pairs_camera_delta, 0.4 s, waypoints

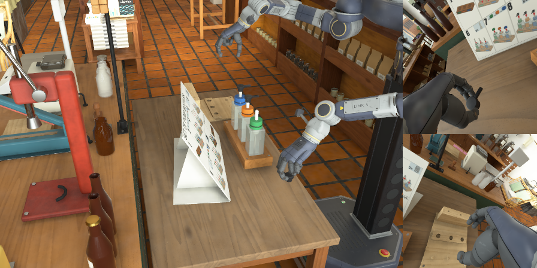R 121 -346 1651, 2 85 52, -99 -6 14, 59, tips 15 10 125, 24 84 125, 6 84 125, -10 40 66, -21 39 59. L 292 133 1270, 2 86 51, 90 -25 37, 22, tips 16 -28 124, 24 -65 125, 7 -66 125, -10 -42 57, -22 -42 51. Base. Camera 861, -2 -85 -52

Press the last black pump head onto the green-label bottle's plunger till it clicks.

R: position x=+0 y=+0 z=+1 grip=+1 thumb thumb_x=-1 thumb_y=-1 thumb_z=-1 index index_x=+0 index_y=+0 index_z=+0 middle middle_x=+0 middle_y=+1 middle_z=+0 ring ring_x=+0 ring_y=+1 ring_z=+0 little little_x=+1 little_y=+0 little_z=-2 | L: position x=-21 y=-68 z=+17 rotation rx=+0.9 ry=+25.3 rz=+15.3 grip=-15 thumb thumb_x=+1 thumb_y=-15 thumb_z=-4 index index_x=-1 index_y=+7 index_z=-2 middle middle_x=+0 middle_y=+8 middle_z=-3 ring ring_x=+1 ring_y=+0 ring_z=+0 little little_x=+0 little_y=+0 little_z=-1 | base forward=+0 left=+0 turn_left=+0.0
